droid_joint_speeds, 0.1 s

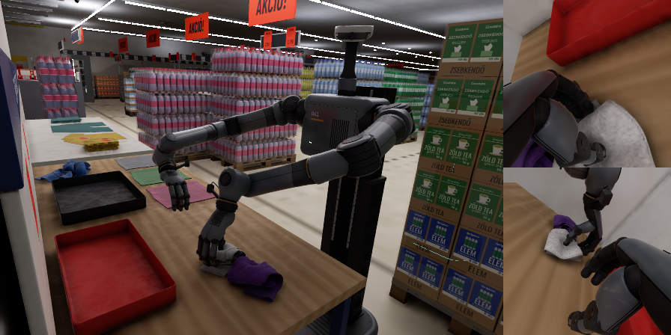R joints 43 58 -41 73 126 -67 -78, 610 -233 97, 6 34 -94, 15 93 34, 50, tips 17 13 123, 27 80 125, 6 80 125, -16 80 121. L joints 75 30 -94 84 52 -70 104, 622 6 36, -16 -6 -99, -92 -35 17, 47, tips 17 -15 124, 26 -79 125, 6 -79 125, -16 -80 121. Torso joints 669. Base. Camera 1026 654 537, -61 -74 -29, -78 63 4

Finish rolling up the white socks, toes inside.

[0.00, 0.00, 0.00, 0.00, 0.00, 0.00, 0.00, 0.47, 0.000, 0.000, 0.000, 0.000, 0.000, 0.000, 0.000, 0.000, 0.000, 0.000, 0.000, 0.000, -0.02, -0.04, -0.01, -0.07, -0.01, 0.03, -0.01, 0.50, 0.000, 0.000, 0.000, 0.000, 0.000, 0.000, 0.000, 0.000, 0.000, 0.000, 0.000, 0.000, 0.000, 0.000, 0.000, 0.00]
